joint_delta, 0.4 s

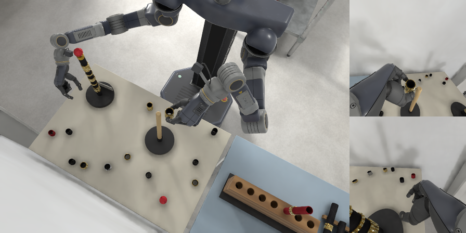R joints 70 60 -50 62 86 -76 -3, 551 -440 79, 8 62 -78, 99 -14 -1, 27, tips 15 18 125, 15 76 126, 7 43 74, -10 40 66, -21 39 59. L joints 22 89 -31 92 60 -102 74, 528 54 387, 11 -63 -77, -99 -17 0, 14, tips 15 -27 124, 15 -67 125, 7 -45 63, -10 -43 56, -22 -42 51. Torso joints 420. Base. Camera 819 193 1202, -33 -14 -93, -49 87 4

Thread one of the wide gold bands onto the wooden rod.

R360530502361465641546501t500500500m500500500r500500500l500500500 L500499500502500500500486t501490497i501510498m500500500r500500500l500500500 T501 B500500500
